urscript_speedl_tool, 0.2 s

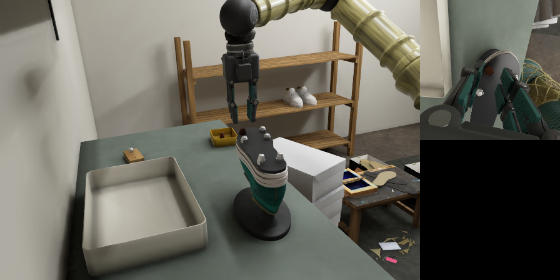R 63 275 853, 1 100 1, 99 -1 10, 30. Base. Camera 517, -2 37 93, 100 7 0

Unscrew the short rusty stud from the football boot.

speedl(in_tool([-0.002, -0.004, 0.038, 0.00, 0.00, 0.00]), a=5)
rq_move(197)
set_base([0.000, 0.000, 0.00])
